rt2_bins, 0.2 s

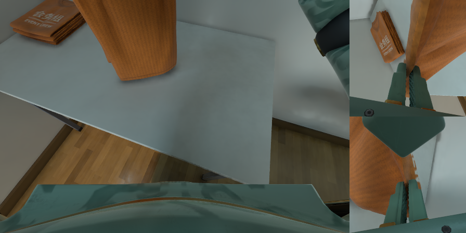R 633 35 355, 54 56 -62, 67 15 72, 5. L 593 193 354, 58 49 -66, -68 -15 -71, 7. Base. Head 0 63. Camera 175 0 469, 45 0 -89, 0 -100 0

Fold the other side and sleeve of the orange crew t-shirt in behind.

0 130 126 131 129 121 118 246 136 128 131 130 121 118 238 128 128 128 128 128
